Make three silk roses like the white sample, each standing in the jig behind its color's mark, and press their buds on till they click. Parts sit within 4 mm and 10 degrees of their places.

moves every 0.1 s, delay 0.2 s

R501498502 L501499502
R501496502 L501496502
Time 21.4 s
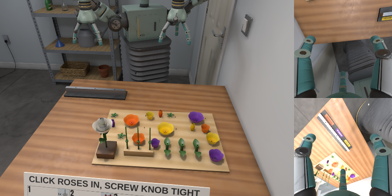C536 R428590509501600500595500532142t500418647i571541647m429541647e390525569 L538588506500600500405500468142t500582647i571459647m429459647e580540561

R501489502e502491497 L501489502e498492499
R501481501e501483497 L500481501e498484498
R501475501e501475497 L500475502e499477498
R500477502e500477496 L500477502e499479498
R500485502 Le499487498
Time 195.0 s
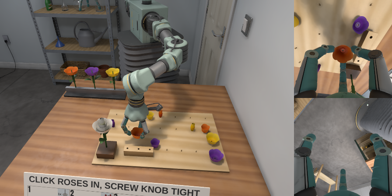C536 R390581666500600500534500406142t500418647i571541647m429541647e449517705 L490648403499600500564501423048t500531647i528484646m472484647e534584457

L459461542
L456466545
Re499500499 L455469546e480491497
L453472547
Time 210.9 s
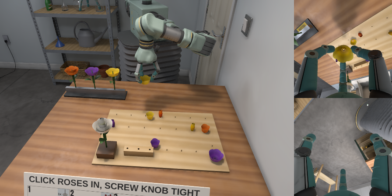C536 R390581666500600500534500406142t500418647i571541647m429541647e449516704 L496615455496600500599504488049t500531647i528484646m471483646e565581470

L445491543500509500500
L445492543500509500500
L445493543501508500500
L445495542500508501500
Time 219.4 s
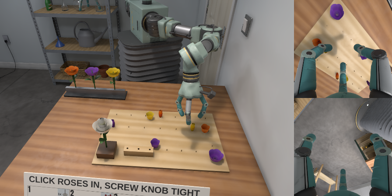C536 R390581666500600499534500406142t500418647i571541647m429541647e449516705 L546630400507597477463481409064t500540647i534480647m466480646e573576477

L543530458498517494500
L535531466498514495500
L525529476498510496500
L514521486498506497500
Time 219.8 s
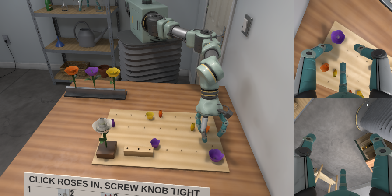C536 R390581666500600500534500406142t500418647i571541647m429541647e449516705 L561639385509596473443483420064t500540647i534480647m466480646e565580470

L506511493
L502504498
hold
hold
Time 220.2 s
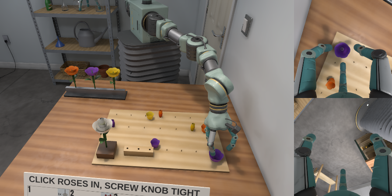C536 R390581666500600500534500406142t500418647i571541647m429541647e449516705 L568647378510595471435484426064t500540647i534480647m466480646e556584465

hold
L500498501
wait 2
L500497502
hold
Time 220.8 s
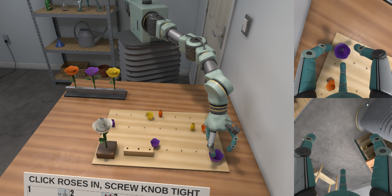C536 R390581666500600500534500406142t500418647i571541647m429541647e449516705 L568648378510595471435484426064t500540647i534480647m466480646e556585465

hold
hold
L502505502
L503512503
L503519503
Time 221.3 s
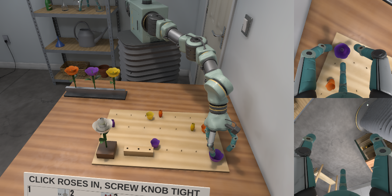C536 R390581666500600500534500406142t500418647i571541647m429541647e449516705 L568648378510595471435484426064t500540647i534480647m466480646e556584465

L502522502
L501520502
L500516501
L500509501
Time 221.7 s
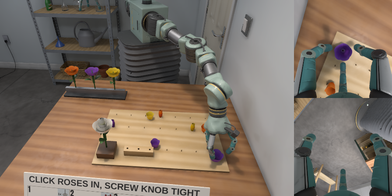C536 R390581666500600500534500406142t500418647i571541647m429541647e449516705 L568653379510595471435484426064t500540647i534480647m466480646e556586465

hold
hold
L501498502
hold
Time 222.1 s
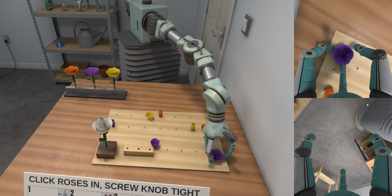C536 R390581666500600500534500406142t500418647i571541647m429541647e449516705 L568658378510595471435484426064t500540647i534480647m466480646e554588464

hold
hold
Lt500494499i496503500m504502500
hold
Lt500494500i496503500m504502500
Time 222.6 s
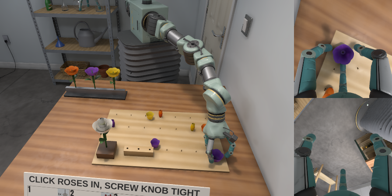C536 R390581666500600500534500406142t500418647i571541647m429541647e449516705 L568658379510595471435484426064t500540647i534480647m466480646e554588464

Lt500495500i496503500m504502500
Lt500496500i496502500m504502500
Lt500495500i496502500m504502500
Lt500495500i495502500m504503500
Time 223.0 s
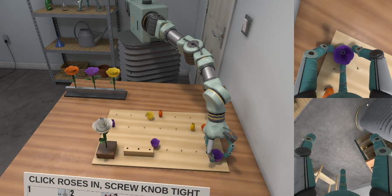C536 R390581666500600500534500406142t500418647i571541647m429541647e449516705 L568658379510595471435484426052t500533647i530483647m470482646e555588464

Lt500499499i498501499m502501499
Lt500498499i496503499m504503499
Li496502498
L500493502m504502499
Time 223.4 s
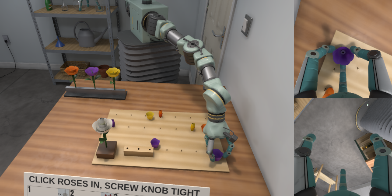C536 R390581666500600500534500406142t500418647i571541647m429541647e449516705 L568658379510595471435484426046t500530647i527484647m472484647e555588464

L500483502500501500500i497501499
L495472506e518492509
Re500501499 L488461513500502500500e529487515
Re500501499 L479454521500502500500e537484521
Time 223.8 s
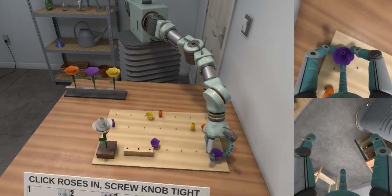C536 R390581666500600500534500406142t500418647i571541647m429541647e449516705 L568656379510595471435484426045t500530646i526485646m472484646e555587465

L471451529500503500500
L462454536500504500500
L456460541500505500500
L452466544500505500500
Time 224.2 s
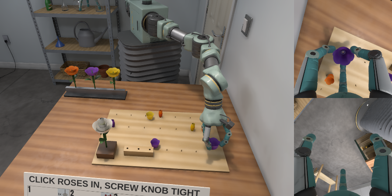C536 R391581666500600500534500406142t500418647i571541647m429541647e449517705 L563644384509595471433484427045t500530646i526485646m472484646e566583471

L451471545501505500500e516486514
L450474546501505501500e511489510
L449477547501505501500e508491508
L449479548501506501500e504490505
